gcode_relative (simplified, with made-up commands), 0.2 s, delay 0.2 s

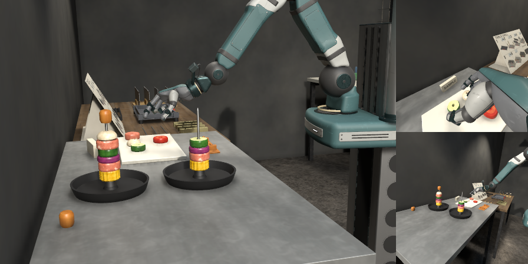R 654 95 966, 50 59 -63, 76 -65 -1, 42, tips 15 8 125, 15 85 126, 6 43 74. Base. Camera 536 1433 1200, -1 -98 -21, -100 2 -3

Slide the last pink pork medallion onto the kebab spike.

G91 G1 X18.4 Y-40.0 Z-12.9 A0.1 B0.1 C-3.5 S41.3
